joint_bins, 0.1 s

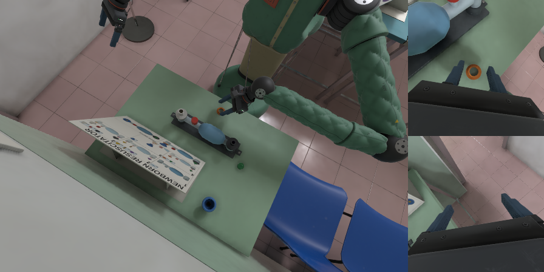R joints 20 70 -7 129 -131 95 59, 660 -525 978, 56 -27 -79, -43 -90 0, 110. L joints 72 50 -86 136 -130 60 40, 592 30 844, 39 -50 -77, -78 -62 0, 52. Torso joints 569. Base. Camera 981 138 1630, -28 -12 -95, -57 82 6

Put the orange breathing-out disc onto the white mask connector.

128 128 128 128 128 128 128 255 126 128 128 128 126 127 128 122 128 128 128 128
